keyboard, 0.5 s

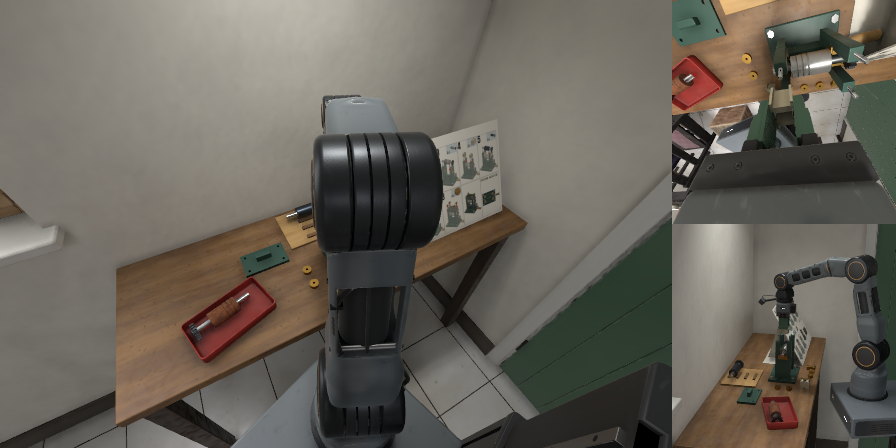R 12 433 515, 0 100 -1, 89 0 45, 24. Base. Head -45 46. Camera 1443, 0 72 70, 100 0 0

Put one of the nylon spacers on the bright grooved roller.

> f29 x24
